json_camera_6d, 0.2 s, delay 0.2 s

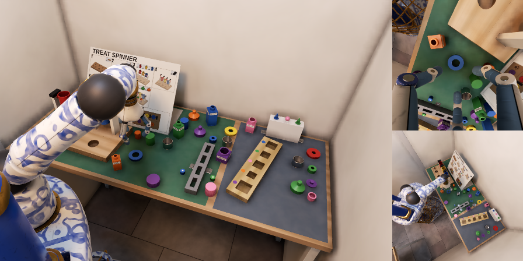R -235 14 1071, -5 75 66, 32 -61 72, 66, tips 0 -41 146, 35 20 146, -35 20 147. Base. Camera 838, 5 -75 -66
{"arm": {"position": [-0.235, 0.014, 1.071], "rotation": [-0.946, -0.249, 0.207, 0.319, -0.612, 0.724], "gripper": 0.066, "thumb": [0.000, -0.041, 0.146], "index": [0.035, 0.020, 0.146], "middle": [-0.035, 0.020, 0.147]}, "base": [0.000, 0.000, 0.000]}

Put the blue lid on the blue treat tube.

{"arm": {"position": [-0.231, 0.055, 1.097], "rotation": [-0.946, -0.246, 0.210, 0.320, -0.611, 0.724], "gripper": 0.066, "thumb": [0.000, -0.040, 0.146], "index": [0.036, 0.020, 0.146], "middle": [-0.036, 0.020, 0.147]}, "base": [0.000, 0.000, 0.000]}
